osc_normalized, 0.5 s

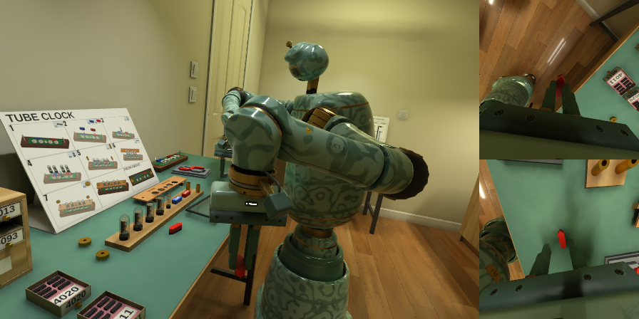R 382 61 56, 0 1 -100, 100 -4 -1, 34. L 290 659 110, 1 0 -100, 98 19 1, 13. Base. Camera 287 1032 365, 6 -97 -24, -99 -9 11

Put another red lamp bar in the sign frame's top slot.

[0.033, -0.017, -0.109, 0.013, 0.004, -0.017, 0.38, 0.000, 0.000, 0.000, 0.000, 0.000, 0.000, 0.86, 0.000, 0.000, 0.000]
